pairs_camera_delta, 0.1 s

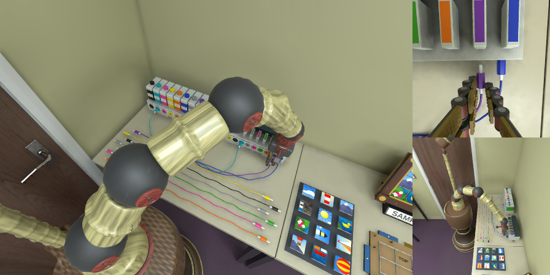R 312 116 961, 1 53 85, 91 35 -23, 13. Base. Camera 1708, 2 -60 -80

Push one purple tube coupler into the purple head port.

position x=+1 y=-2 z=+2 rotation rx=+0.0 ry=+0.2 rz=+0.4 grip=-13 | base forward=+0 left=+0 turn_left=+0.0
